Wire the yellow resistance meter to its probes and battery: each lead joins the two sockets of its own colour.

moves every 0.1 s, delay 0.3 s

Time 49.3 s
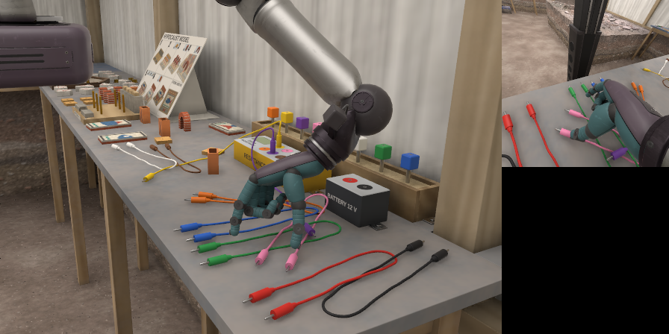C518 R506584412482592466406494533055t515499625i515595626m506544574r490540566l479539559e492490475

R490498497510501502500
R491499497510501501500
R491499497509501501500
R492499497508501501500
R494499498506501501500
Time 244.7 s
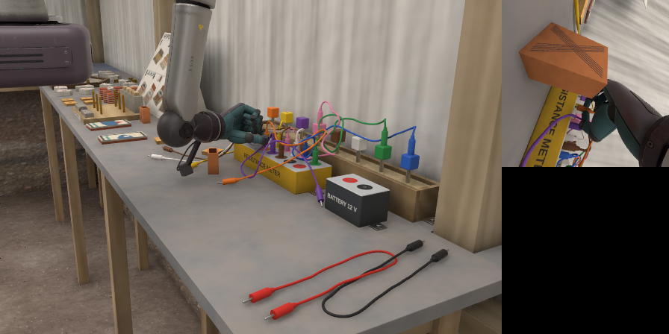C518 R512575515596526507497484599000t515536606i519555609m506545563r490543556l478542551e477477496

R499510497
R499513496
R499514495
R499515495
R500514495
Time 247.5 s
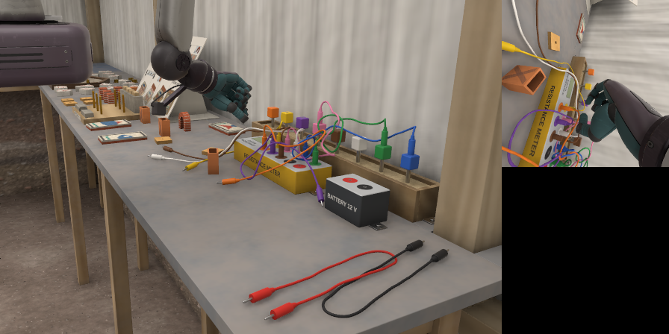C518 R499563510570571506498494600010t518529607i518565608m506543574r490540565l479539560e474437475

R499500475498499531500
R500502479498500525500
R499503483498500521500
R500505485499500519500e517520438
R502510485499501518500e515521460
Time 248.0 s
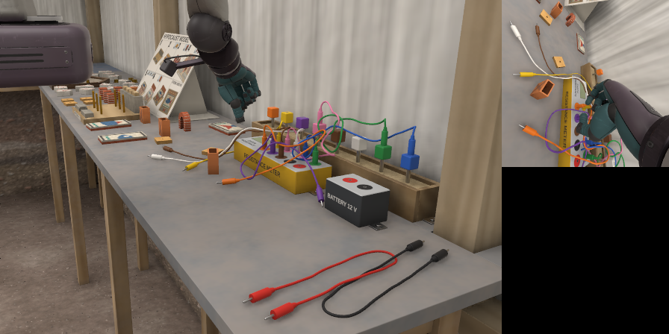C518 R497563499525597505500494600009t518529607i518565608m506543574r490540566l479539560e481430445

R501519484499501518500e512517495
R499525483498500518500e511515523
R496534483498500520500
R496545483498500522500
R496551484498500522500
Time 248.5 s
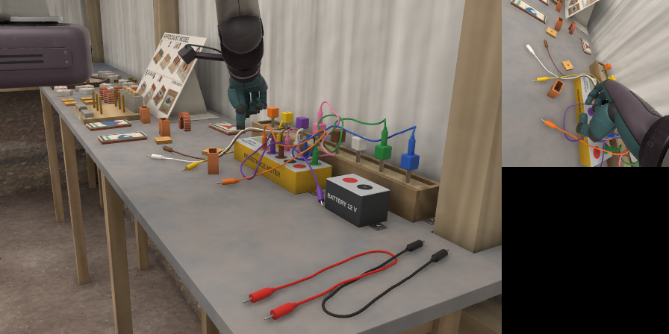C518 R496569493499600504503496600009t518529607i518565608m506543574r490540566l479539560e487437433

R496548487499500520500
R496535492499500515500
R497519496
R498507498
hold
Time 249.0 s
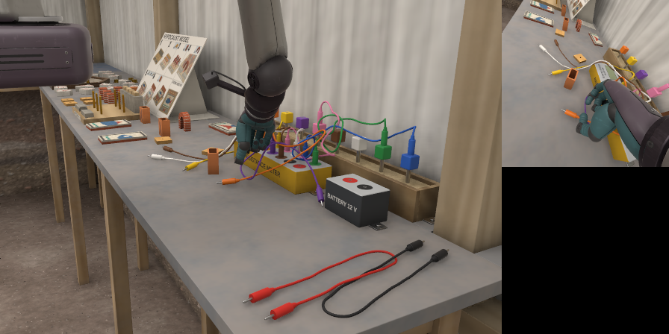C518 R494587488471596501503500600009t518529607i518565608m506543574r490540566l479539560e495454445

hold
hold
hold
R494507500500505502500
R490514501500510504500
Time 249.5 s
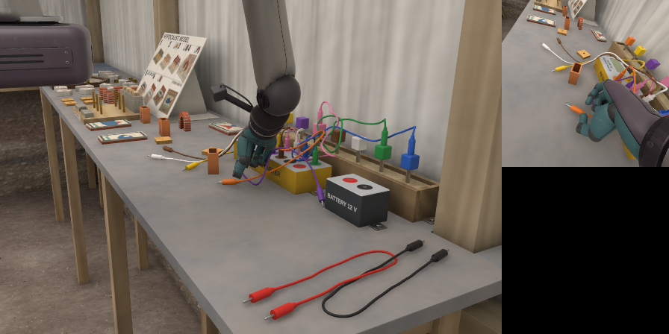C518 R494589487468595501503500600009t518529607i518565608m506543574r490540566l479539560e496456446

R488520501500510505500e509522486
R492520500500508504500e508523488
R495515500e506517492
Re503509497
hold
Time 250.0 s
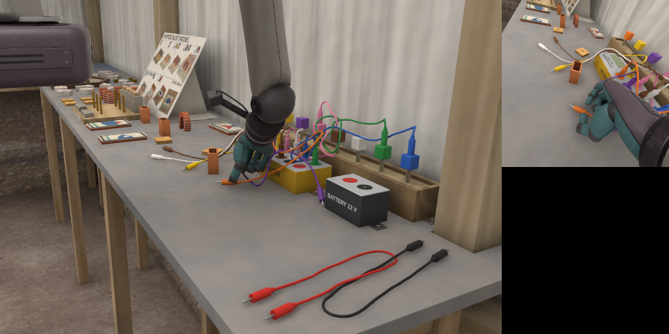C518 R491593488464593504512501599009t518529607i518565608m506543574r490540566l479539560e498461443

hold
hold
Rt499505500i500496500
hold
Ri500496500
Ri501496501
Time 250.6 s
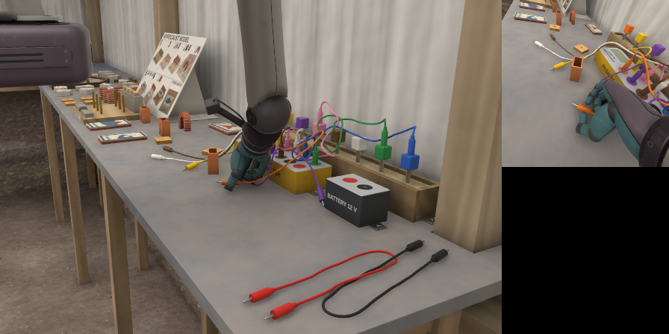C518 R490596488463593505514501599009t518529606i518564607m506543574r490540566l479539560e499463442

Ri500496501
Rt499498501i500496501
Rt500498500i499500500
Rt501507497i502493497m500500499r500500499l500500499
Rt502516493i503486492m500500497r500500497l501500497
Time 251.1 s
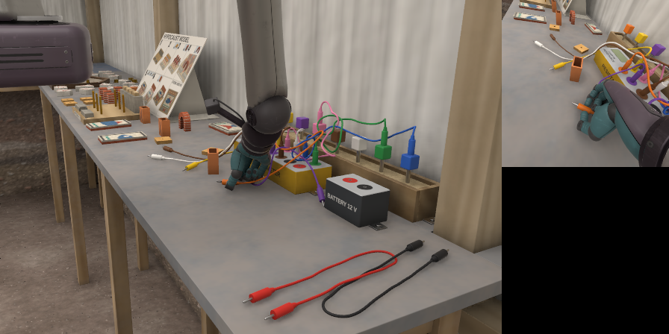C518 R490596488463593505514501599002t518533606i518559608m506543574r490540566l479539560e499463442

Rt502521489i504482488
R499497499i503483489m500500497r500500497
R499490499500500499500i504482489m500500497r500500497l501500497
R499482500500500497500t503519488i504482488m500500497
R499474500500500493500t502516491i503485491m500500497r500500497
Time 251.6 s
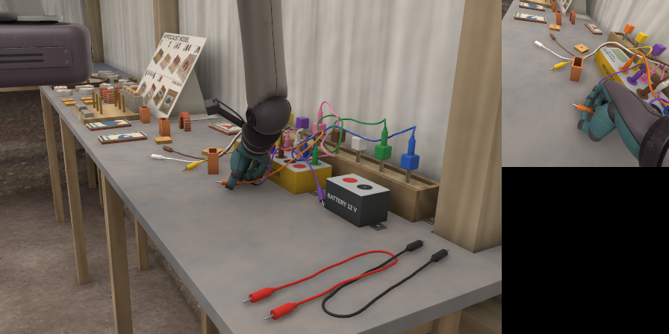C518 R490596488463593505514501599000t518536605i519556607m507543571r490540563l479539557e499463442

R499475500499500491500t501511494i502489493m500500497r500500497l500500498
R499483499t501508496i502491495m500500497l500500498
Rm500500497r500501497l500501498
hold
hold
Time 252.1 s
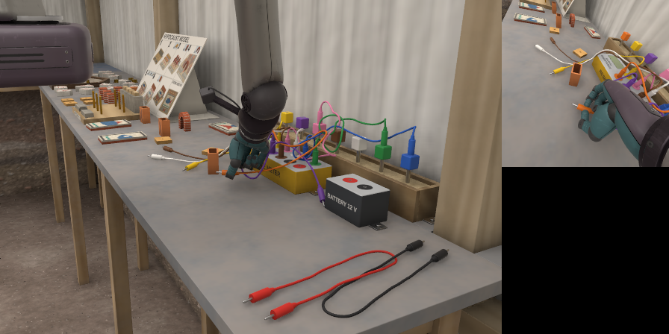C518 R491589488470595504515500599000t517536606i522556608m507543566r491540559l479539553e496454439

Rt502509495m500501499r499502499l500501499
hold
R499498499500500499500t502510495m500501499
R499487500499500495500m500501499r500502499l500501500
R500474502499500490500t502511494
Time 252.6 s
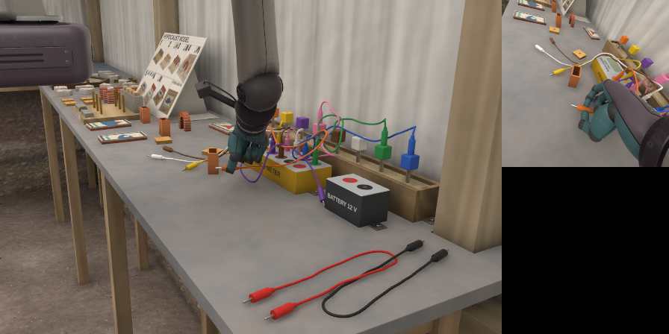C518 R491587488471596504515500599000t517535606i520556607m507544564r490541556l479540551e496454439

R503463506499500484500i501490494
R505457510498500481500
R506456512498499479500
R506457515497499478500e471457512
R507459517497499478500e464453543
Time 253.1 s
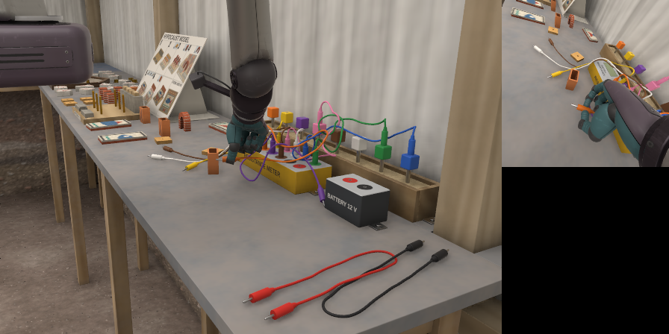C518 R492578489486599503515499599000t517536606i520556608m507545562r490543556l478542551e492444433

R510460523498500476500t503511494e457452565
R514461530498501472500t503514492i501488492
R517462536498501468500t503517490i502485490
R520467542497501465500t503519488i502483488
R521472547497502464500t503522486i503480486
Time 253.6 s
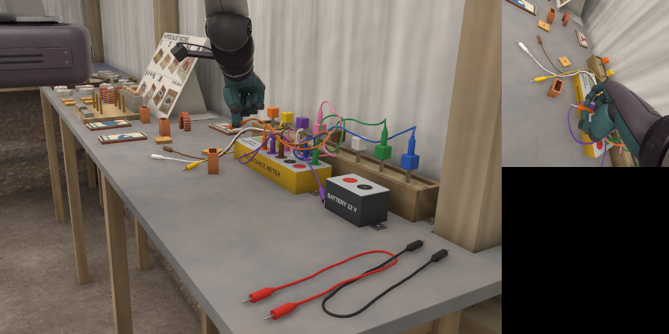C518 R496562496514599500513498599000t518536606i520556608m507545562r490543556l478542551e477426447

R522480552497502463500t504522485
R522485555497502462500i504480485
R519490551497502465500
R516492543497502470500
R510495528498502480500
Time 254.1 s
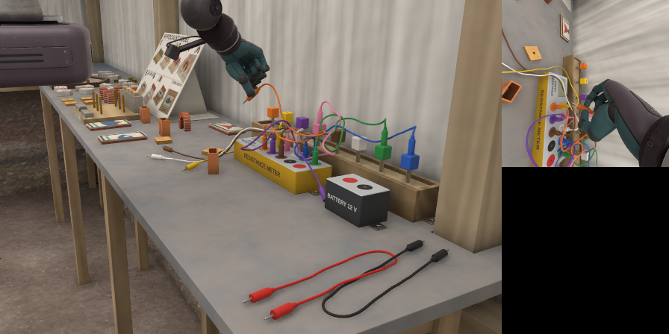C518 R507549517563578496513494599000t519536606i519556608m507545562r490543556l478542551e456423480

hold
Rt502520487i504480486
Rt501516490i503484489m500500499l500501499
Rt500512494i502487492m500501498r499501499
Rt500509496i502490494m500501499
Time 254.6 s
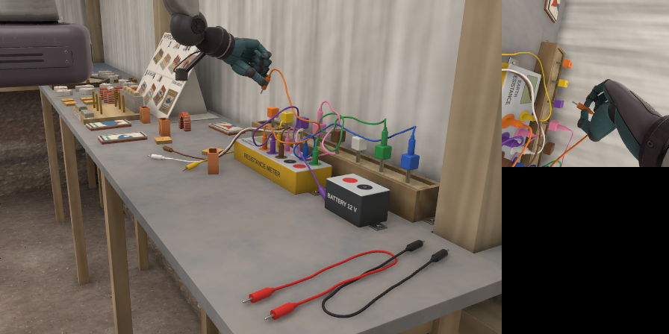C518 R512547529581558493514493599000t519537605i519556608m507545562r490543556l478542551e447431495

hold
Rt501510495m500499501r500499500
hold
R501501505500498498500
R502502516500495495500
